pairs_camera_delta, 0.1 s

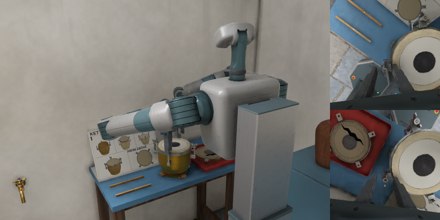R 92 144 1855, 2 95 33, -69 25 -68, 46. L 19 224 1635, 3 94 33, 29 -32 90, 45. Base. Camera 950, -3 -95 -33

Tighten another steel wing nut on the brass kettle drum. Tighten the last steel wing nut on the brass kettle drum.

R: position x=-1 y=+0 z=+0 rotation rx=+0.0 ry=+0.1 rz=+0.0 | L: position x=-1 y=+0 z=+0 rotation rx=-0.1 ry=+0.1 rz=+0.0 | base forward=+0 left=+0 turn_left=+0.0
